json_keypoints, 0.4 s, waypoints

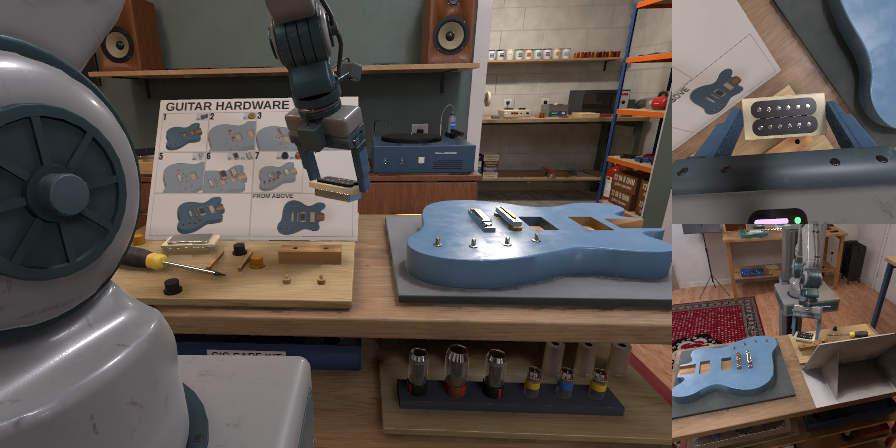R 551 -111 999, 36 -17 -92, -51 -86 -4, 89. Camera -96 -152 1134, 95 7 -31, 7 -100 -2
{"arm": {"points": [508.2, -89.7, 1109.4, 579.1, -64.0, 1001.4, 523.5, -157.2, 997.4]}}

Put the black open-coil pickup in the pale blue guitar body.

{"arm": {"points": [518.0, -252.6, 1114.3, 605.8, -245.9, 1017.7, 521.5, -301.6, 993.1]}}
